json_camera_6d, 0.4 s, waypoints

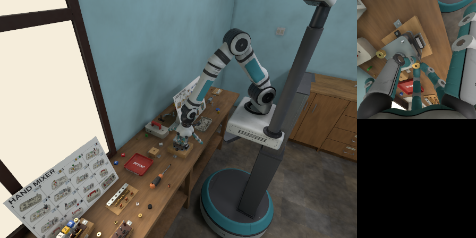R 27 141 1207, -12 74 67, -40 58 -71, 14, tips 0 -15 147, 112 -36 130, 9 11 148, -8 13 147, -112 -37 130. Base. Camera 958, 2 -80 -60
{"arm": {"position": [0.027, 0.141, 1.207], "rotation": [0.907, 0.354, -0.227, -0.403, 0.578, -0.710], "gripper": 0.014, "thumb": [0.000, -0.015, 0.147], "index": [0.112, -0.036, 0.130], "middle": [0.009, 0.011, 0.148], "ring": [-0.008, 0.013, 0.147], "little": [-0.112, -0.037, 0.130]}, "base": [0.000, 0.000, 0.000]}

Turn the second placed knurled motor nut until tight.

{"arm": {"position": [0.026, 0.141, 1.207], "rotation": [0.327, 0.671, -0.665, -0.945, 0.218, -0.244], "gripper": 0.001, "thumb": [0.000, -0.004, 0.140], "index": [0.102, -0.033, 0.139], "middle": [0.001, 0.003, 0.141], "ring": [-0.003, 0.003, 0.141], "little": [-0.102, -0.033, 0.139]}, "base": [0.000, 0.000, 0.000]}
